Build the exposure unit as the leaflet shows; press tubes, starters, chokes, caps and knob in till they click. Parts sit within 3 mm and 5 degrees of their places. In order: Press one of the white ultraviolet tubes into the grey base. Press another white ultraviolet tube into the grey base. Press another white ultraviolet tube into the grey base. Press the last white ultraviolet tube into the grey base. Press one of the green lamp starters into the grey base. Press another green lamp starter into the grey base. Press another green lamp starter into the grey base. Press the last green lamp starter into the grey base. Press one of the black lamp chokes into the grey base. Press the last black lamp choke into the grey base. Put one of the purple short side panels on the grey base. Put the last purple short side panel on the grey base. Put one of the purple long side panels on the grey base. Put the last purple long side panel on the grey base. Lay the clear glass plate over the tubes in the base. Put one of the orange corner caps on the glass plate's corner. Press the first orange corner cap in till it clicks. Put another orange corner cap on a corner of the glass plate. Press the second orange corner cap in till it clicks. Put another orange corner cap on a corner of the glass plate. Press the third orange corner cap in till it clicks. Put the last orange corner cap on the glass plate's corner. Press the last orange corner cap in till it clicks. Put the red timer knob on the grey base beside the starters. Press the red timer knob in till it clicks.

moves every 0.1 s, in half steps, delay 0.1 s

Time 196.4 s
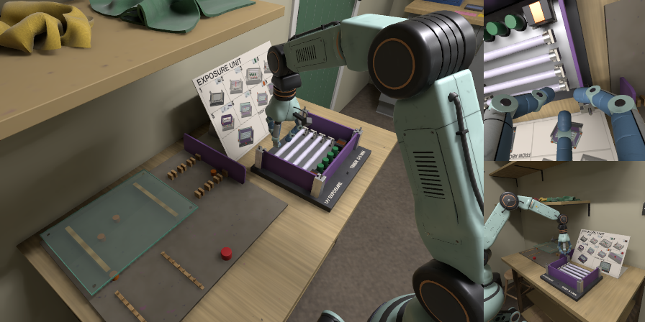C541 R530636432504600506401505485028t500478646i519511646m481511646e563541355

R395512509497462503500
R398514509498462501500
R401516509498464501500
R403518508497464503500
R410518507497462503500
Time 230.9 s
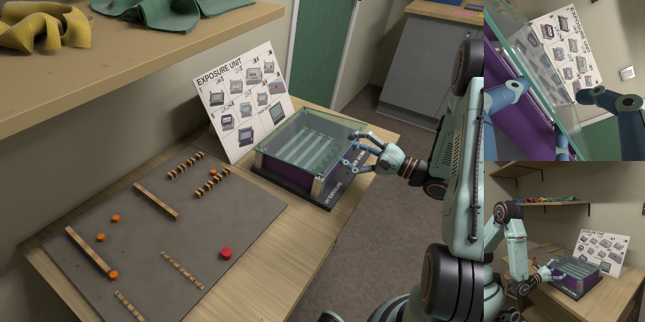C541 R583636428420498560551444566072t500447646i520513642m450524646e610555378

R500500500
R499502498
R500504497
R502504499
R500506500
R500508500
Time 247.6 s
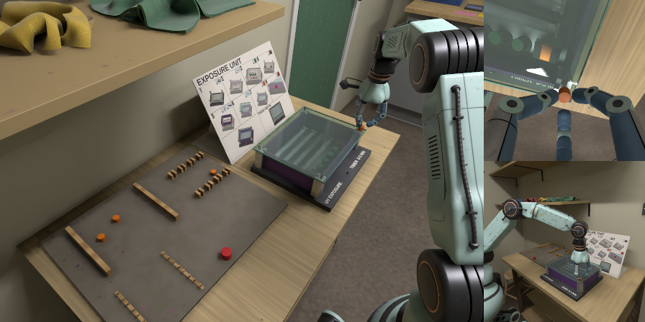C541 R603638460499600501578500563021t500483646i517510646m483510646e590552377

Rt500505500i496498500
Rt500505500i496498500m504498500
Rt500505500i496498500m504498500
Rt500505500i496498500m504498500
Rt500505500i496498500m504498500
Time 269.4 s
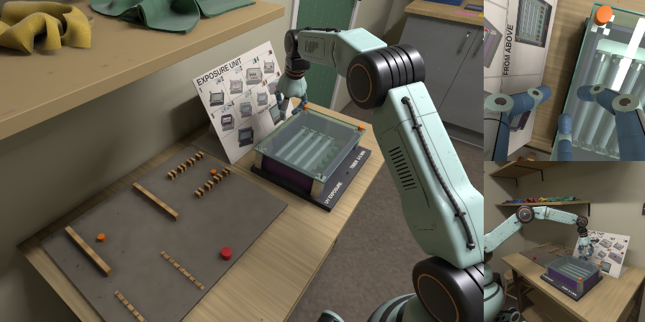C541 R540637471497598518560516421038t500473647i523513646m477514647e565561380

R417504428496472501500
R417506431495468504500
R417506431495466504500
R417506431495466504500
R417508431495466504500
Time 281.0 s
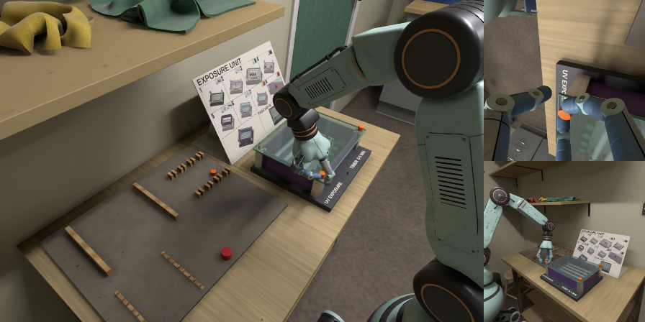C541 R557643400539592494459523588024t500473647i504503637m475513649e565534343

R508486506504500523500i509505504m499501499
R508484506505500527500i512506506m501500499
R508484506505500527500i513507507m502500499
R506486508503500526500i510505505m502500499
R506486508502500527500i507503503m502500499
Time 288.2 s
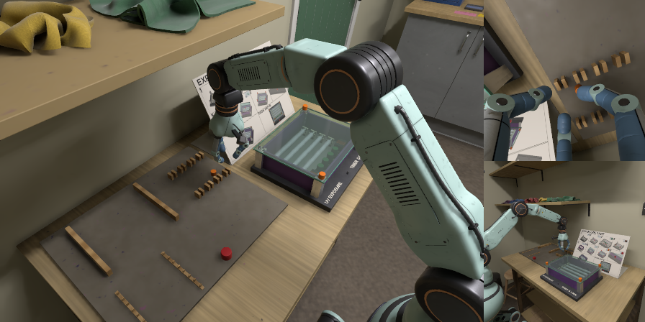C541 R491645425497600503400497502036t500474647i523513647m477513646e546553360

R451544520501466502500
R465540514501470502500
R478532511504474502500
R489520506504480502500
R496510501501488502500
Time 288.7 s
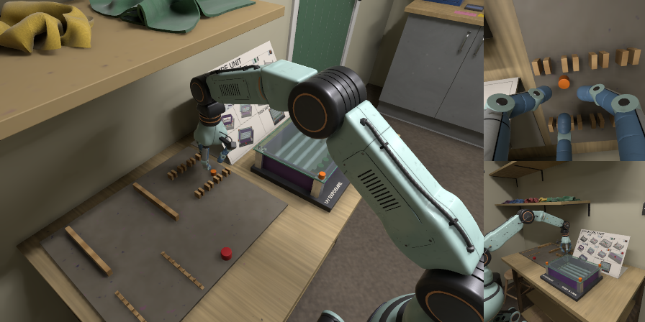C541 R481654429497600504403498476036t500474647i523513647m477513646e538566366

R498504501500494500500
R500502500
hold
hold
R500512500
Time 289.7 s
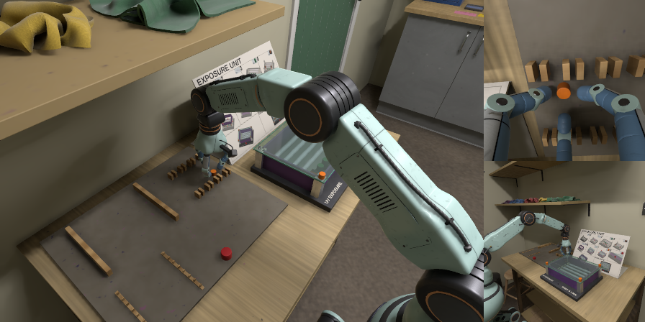C541 R480662430496600504405498470036t500474647i523513647m477513646e537569367

hold
hold
hold
Rt500505501i497498501
hold
Rt500505500
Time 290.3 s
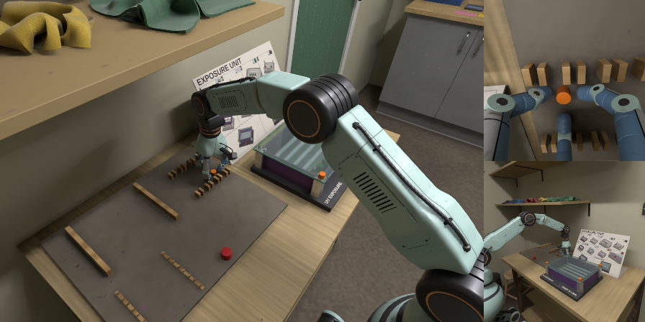C541 R480664430496600504405498470036t500474647i523513647m477513646e536570367

Rt500505499i497498501
Ri497498500
Ri497498500
Ri497498500
Ri497498500
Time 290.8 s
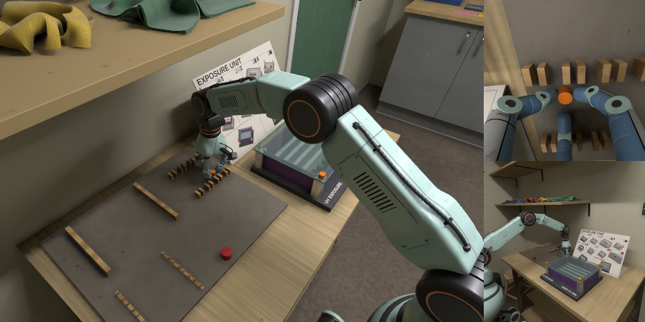C541 R480664430496600504405498470027t500482647i518510648m477513646e536570367

Ri497498500
Rt500501500i497498500
Ri497498500
Rt500502500i497498500
Rt500503499i497498500
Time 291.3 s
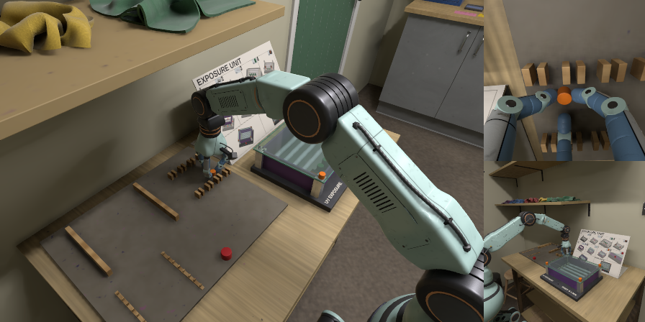C541 R480664430496600504405498470025t500482647i515509649m477513646e536570367

Rt500504499i497498500
R501498502t500504498i496497499
R501492502
R501482502500506500500t500503498
R507472502501512502500t500502498i497497499
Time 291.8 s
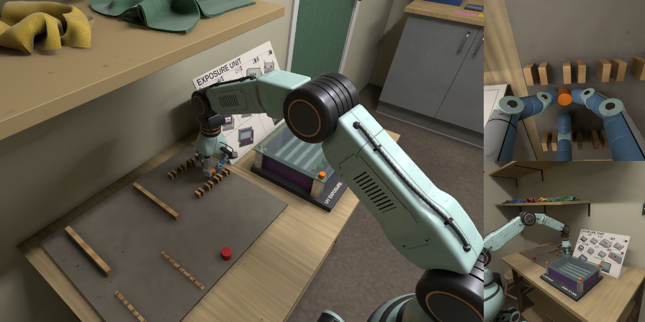C541 R480663430496600504405498470024t500484646i514510650m477513646e536570367

R518462506501518502500t500501499
R530450509500526500500t500499500
R545442510500530500500t500499501i497497499
R559440511501532502500t500500501
R574444514501534502500
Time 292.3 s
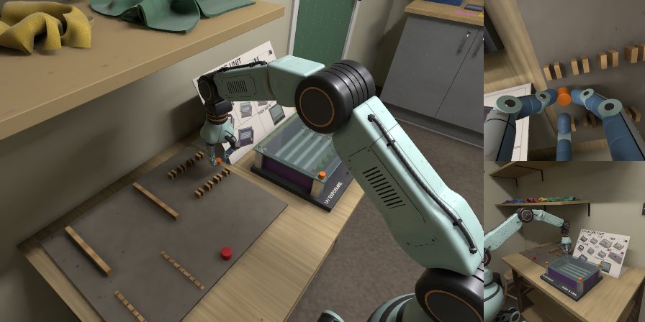C541 R487652431496600505401497489024t500482646i513509650m477513646e541562365

R584452514500534500500
R585462515498534501500
R581472516498532501500
R571480514500528500500
R556488511500522500500
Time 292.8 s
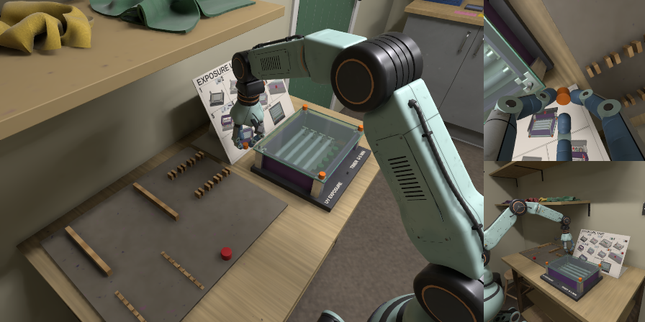C541 R508640435496600507402494521024t500481647i512509650m477513646e554550361

R536494506500518500500
R521500503500512500500
R510500502502508499500
hold
R500500500500500500500
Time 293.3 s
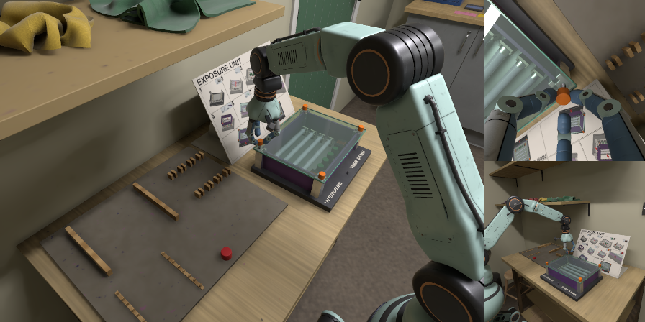C541 R517638437497600508407494535024t500481647i512509650m477513646e558546360

hold
hold
R499500498501500502500
R498502494504500502500
R498502494504500502500
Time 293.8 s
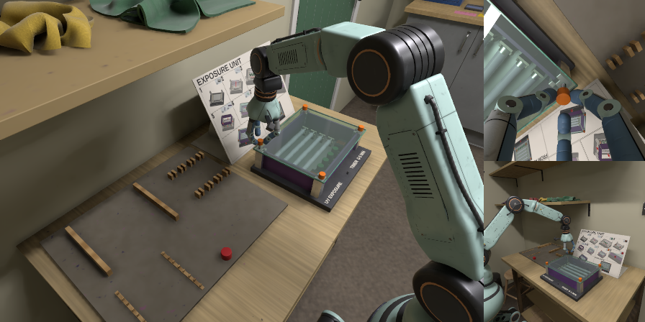C541 R517638437496600508407493536024t500481647i512509650m477513646e558546360

R499504498
R500506500
R500508500
R500508500
R500506500
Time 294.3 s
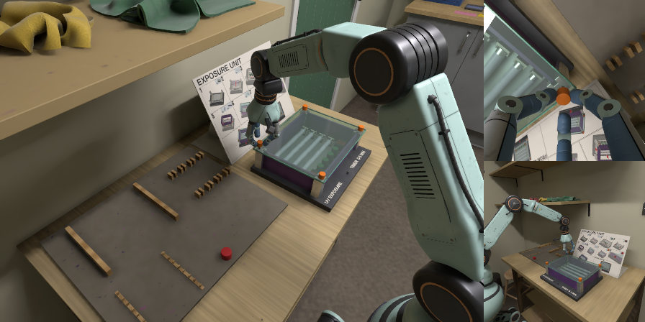C541 R517640436495599510407492535024t500481647i512509650m477513646e558546359

R500504500
hold
hold
hold
R500502500t500501500i499499500
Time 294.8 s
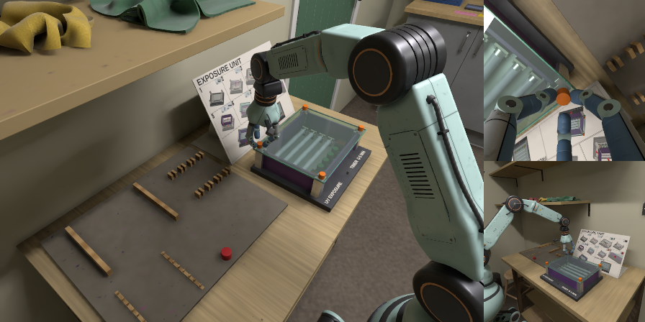C541 R517641436495599510407492535024t500481647i512509650m477513646e558546359

R500506500t500499500i501500500
R500504500t500497500i502501500m498501500
R500498500t500495500i504502500m496502500
R502492499497500500500t500491499i513507498m492505500
R503488497495500497500t500493499m495503500
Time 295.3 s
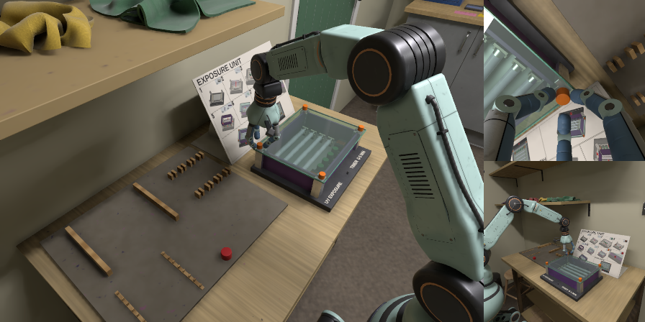C541 R517641436495599510407492535029t500478648i514510650m476514646e558546359

R503488497493500495500t500496499i508503498m500501500
R500490497491500495500m505497500
R500494497491500495500t500501500i500499499
R502498499492500496500
hold
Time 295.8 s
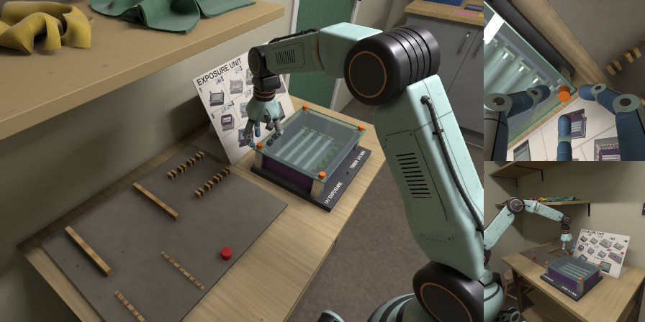C541 R518638435499600503407498536041t500472646i524514647m475515647e557548361

R500500500499500498500
hold
hold
Rt500505500i495497500m504498500
hold
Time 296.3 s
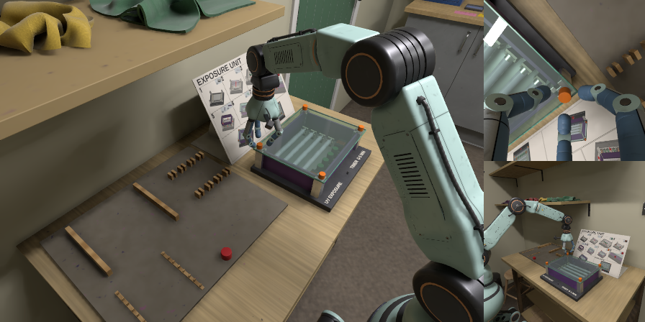C541 R518638435500600501407500536039t500472647i524514647m476514646e556549362

Rt500505500i495497500m504498500
Rt500505500i495497500m504497500
Rt500505500i495497500m504497500
Rt500505500i495497500m504497500
Rt500505500i495497500m504498500
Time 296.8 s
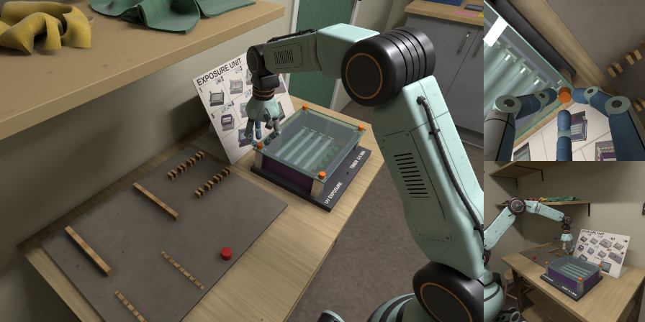C541 R518638435500600501407500536022t500481647i516509647m482510647e556549362

Rt500505500i495497500m505498500
Rt500505500i495497500m505498500
Rt500505500i495497499m505497500
Rt500505500i495497499m505497500
Rt500505500i495497500m505497500
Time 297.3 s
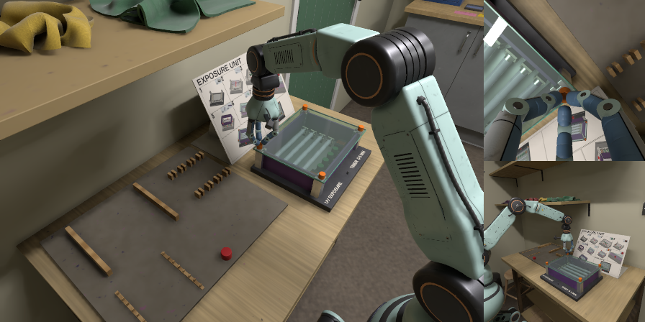C541 R518638435500600501407500536007t500489647i509505647m489507647e556549362

Rt500505500i496497500m505497500
Rt500505500m505497500
Rt500504498i496497497m504497497
Rt500506497i493496496m507496496
Ri492495496
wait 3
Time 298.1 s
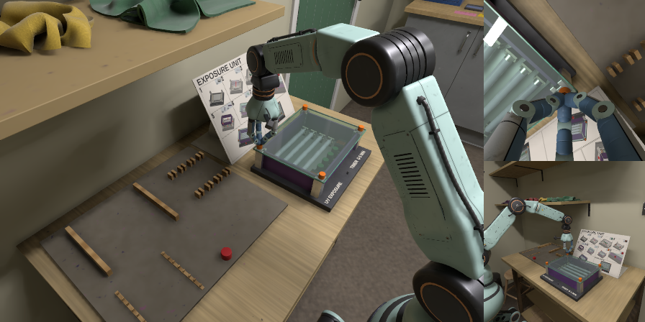C541 R518638435500600501407500536000t500493647i506504648m493504647e556549362

hold
R500498500
Ri494496497
Rt500505498
hold
R500502500
R499504498i494497496
R497504500t500504497
R500504500
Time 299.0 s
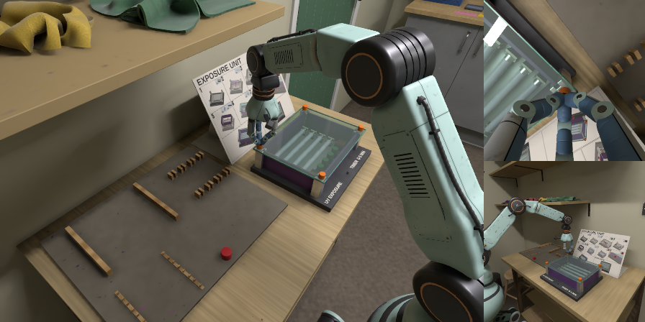C541 R518639435500600501407500536000t500493648i506504648m493504647e556549362

R500508500m506496497
R500512500
R500520500
R502526499t500507497i492496496m508496496
R502530499i491496495m508495495
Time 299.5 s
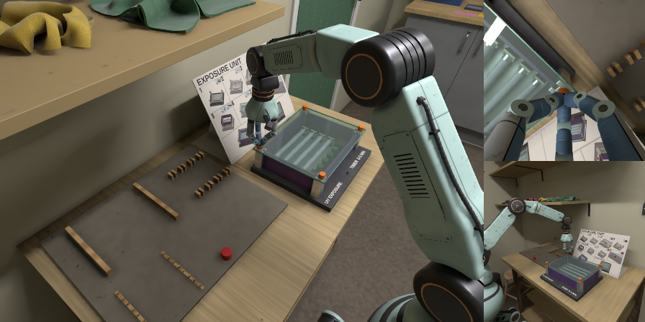C541 R517639435500600502407499536000t500492647i506503647m493503647e556549362

R500536500t500508497
R500538500i491495496
Rm508495496
Rt500508497i490494496
hold
R501534502i491494496m508496496
R501518502t500501498i498498498m502499498
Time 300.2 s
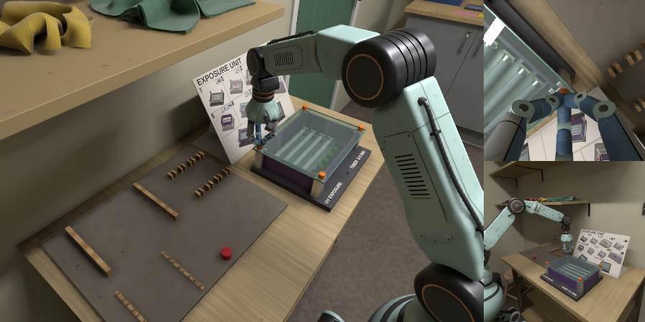C541 R517639435500600502407499536000t500492647i505504646m493503646e556549362

R500500500t500488499i511506500m490506500
R499488496500504500500t500480499i519510500m482511500
R497480487500508500500t500481500i518511501m483510501
R488486463501514502500
R479496440501518502500t500495500m495503500
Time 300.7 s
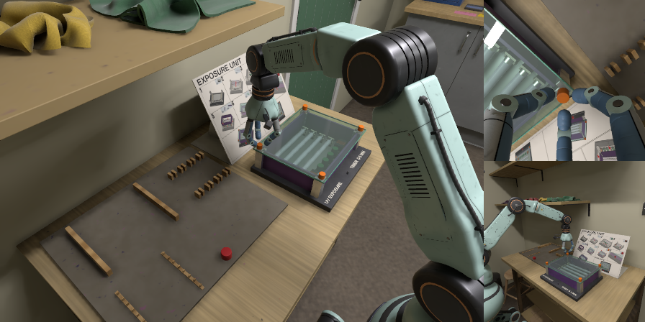C541 R517637433500600501408500539032t500475646i520511646m480512646e557548361

R471500418501524502500
R469504406501526502500
R468508399501528502500
R468512399501530502500
R471518399501532502500
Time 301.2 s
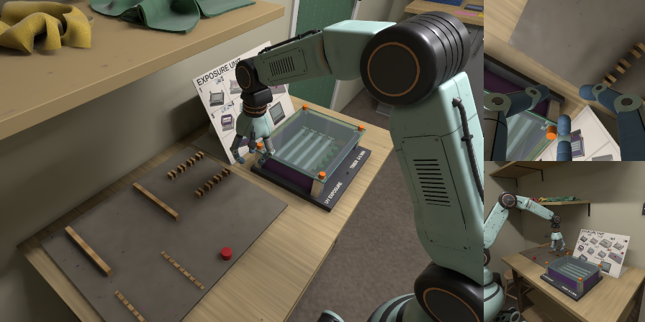C541 R510638412499600504419497558043t500470646i525515647m475514646e558539347

R472524401501532502500
R474528402501532502500
R476530403501532504500
R478532401501532504500
R478534404500530503500
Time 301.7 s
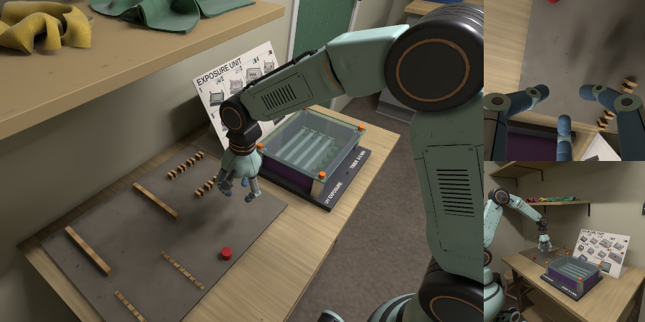C541 R502645384498600506440494580043t500470646i525515647m475515646e559534336

R476534405500528503500
R479532409500526503500
R482528419500522503500
R485524437500518503500
R490518456500516503500
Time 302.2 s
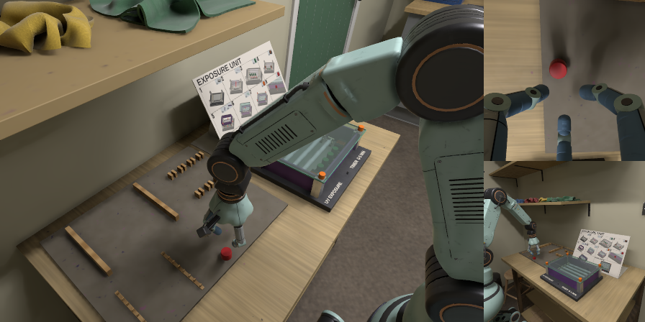C541 R497653360497600508461491592043t500470646i525515647m475515646e557533330

R494510474500512503500
R498504488
R499502498500502500500
hold
R500500500
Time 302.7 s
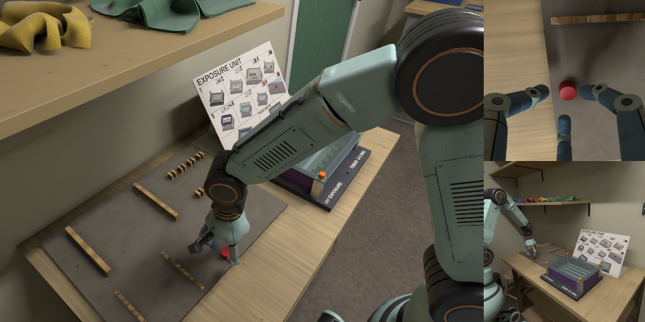C541 R495656353497600509470491595043t500470646i525515647m475515646e555533329

R500502500
R500512500
R501524502500502500500
R501532502
R500532500
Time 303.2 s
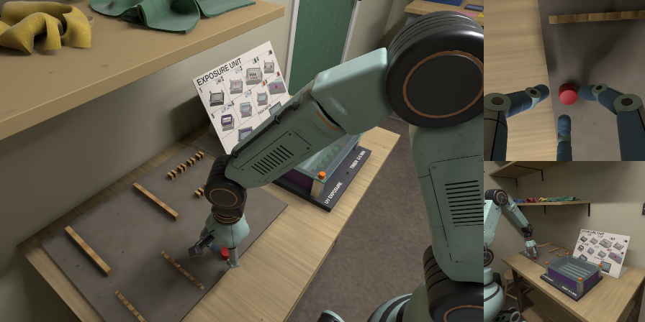C541 R495660353497600509471491595043t500470646i525515647m475515646e554534329

R500528500
R502520499
R500510500
hold
R500500500
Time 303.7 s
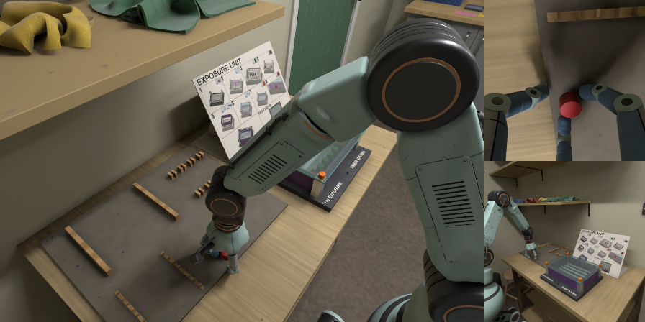C541 R495665353497600509471491595043t500470646i525515647m475515646e550537331

hold
Rt500505500i495497499m504498500
hold
Ri495497500m504498500
Rt500505500i496497500m504498500
Rt500499500i496497500m504498500
Rt500501500i499499500m501500500
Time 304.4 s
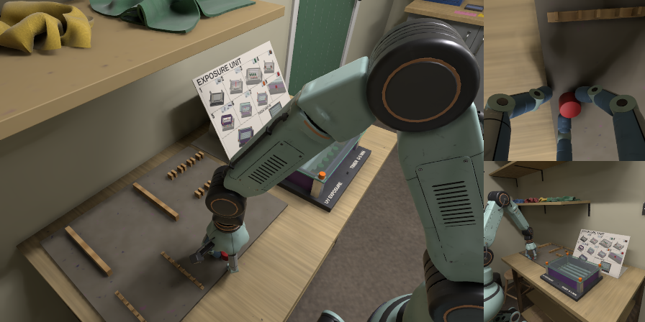C541 R495665353497600509471491595034t500475647i520512647m478513647e550537331

Rt500504499i495498498m504498498
Rt500508497i491495495m509495495
Rt500512495i486493493m514492493
Rm513494494
Rt500509496i488497495m512497495
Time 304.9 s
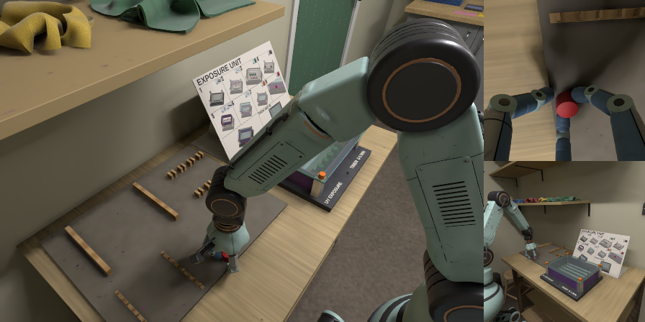C541 R495665353497600508471491595026t500478646i518507645m481508645e550537331

Rt500505498i488497495m512497495
hold
hold
R500498500
hold
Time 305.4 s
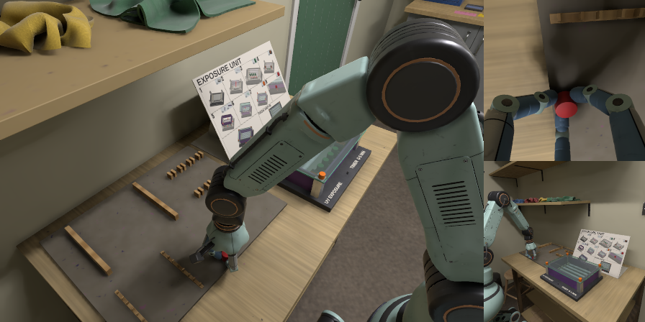C541 R495665353497600509471491595022t500482644i517506645m481507645e550537331

R500498500
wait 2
Rt500503499m513496495
hold
Rm513497495
Ri487498495
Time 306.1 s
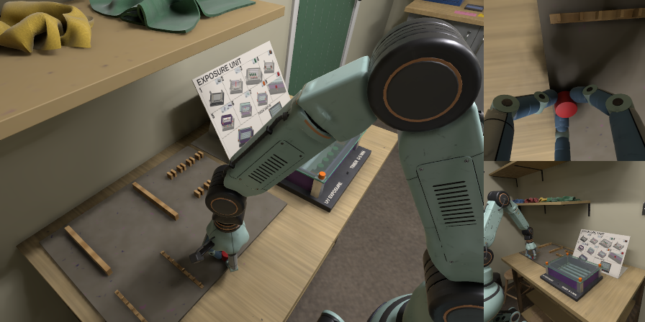C541 R495665353497600509471491595022t500482644i517506645m481507645e550536331

hold
hold
R500498500
R500496500
hold
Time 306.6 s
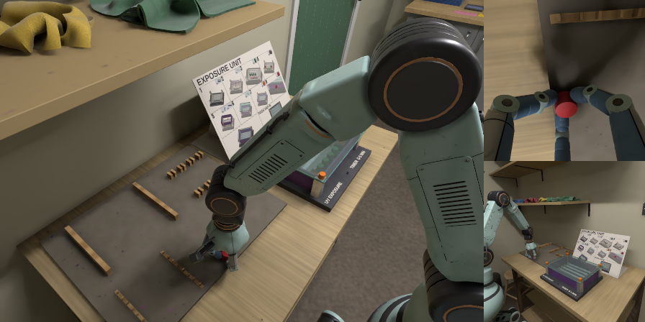C541 R495664353497600509471491595022t500482644i517507645m481507645e550536331

hold
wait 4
R500492500
R501484502
R509482508
R520484517
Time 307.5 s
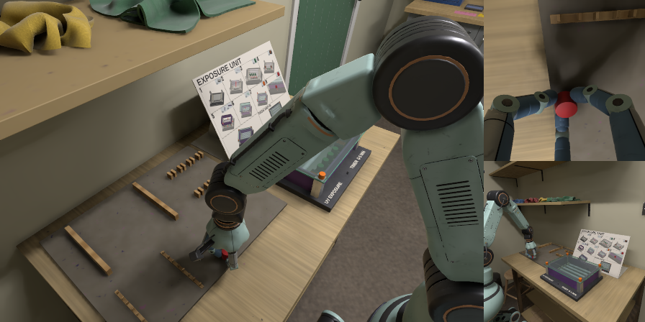C541 R495662353497600509471491595022t500482644i517507645m481507645e552535330

R532482526
R545478533
R557472541
R570470546
R581468550
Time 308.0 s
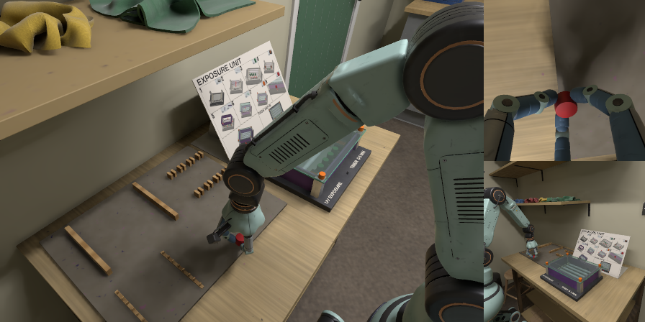C541 R505657361496600509471491595022t500482644i517507645m481507645e560531330

R583468550
R585470549502496499500
R586470548503490500500
R589472548504488502500
R592474548504488502500
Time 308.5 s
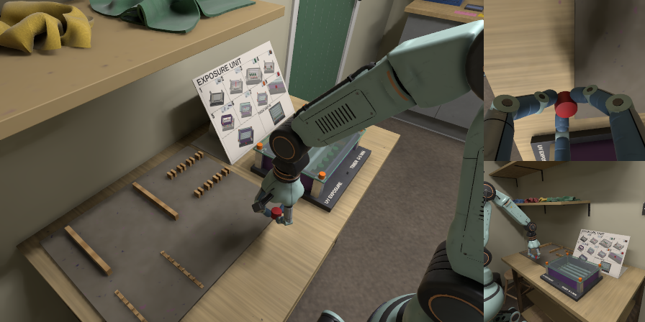C541 R528648374495599509468490594022t500482644i517507645m481507645e575526324

R592476548504488502500
R591478550505486503500m514497495
R591482550505486503500m514498494
R590486553507484502500
R588490557507482502500m514497494
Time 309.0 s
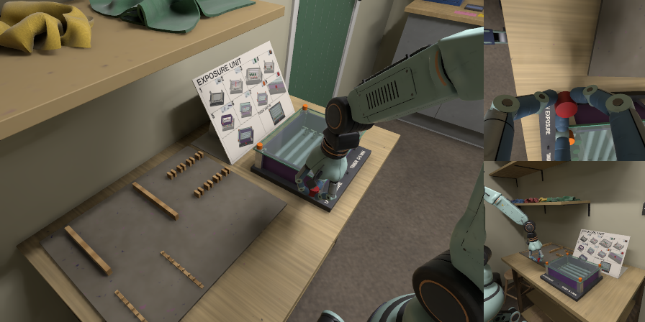C541 R553642387490599512457485589022t500482644i517507645m481508645e580524317

R588496559507482502500i486498494
R585502565507480502500
R582510567510480502500
R574518574511478504500
R565528576511478504500
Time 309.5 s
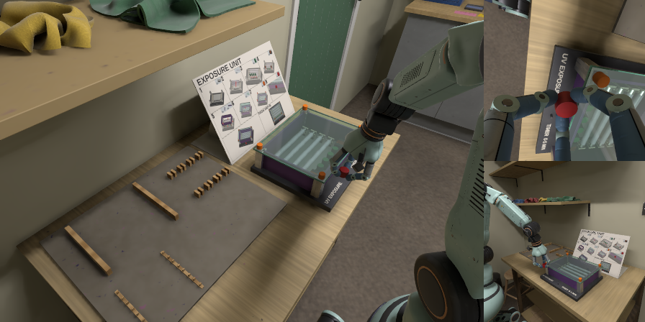C541 R574641402485598515444479580022t500482644i517507645m481508645e579526327

R551540574513478503500
R539550569511478501500t500502499
R525552555510482502500
R512550539508486501500
R504542523507490502500
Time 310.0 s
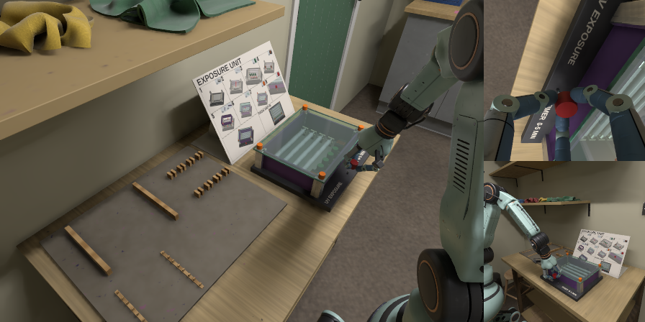C541 R588652422477595521429469563022t500482644i517507645m481508645e584532349

R500530510504494502500
R500516503
R500504500502500499500
hold
hold
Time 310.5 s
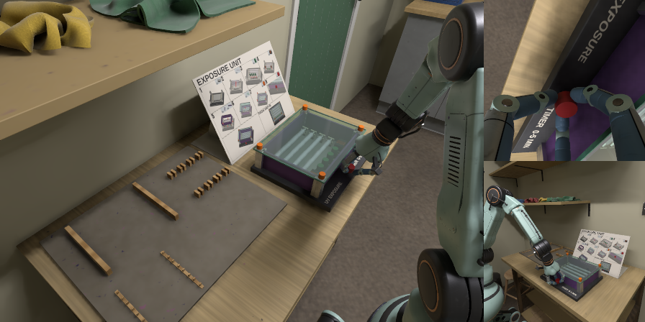C541 R589658425476594523426467558022t500482644i517507645m481508645e586536356

R498504501503500497500
R497506500505502493500
R497506500503502495500
R500506500
R500506500i486499494
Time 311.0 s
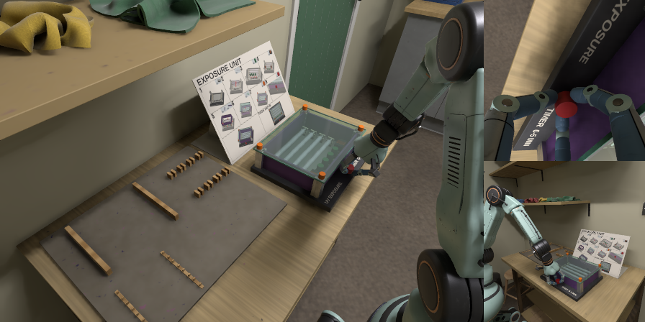C541 R589659425479594525425468558022t500482644i517507645m481508645e585535355

R500506500
R500508500
R500510500i487498495
R498510501500500500500t500501500
Ri488497495
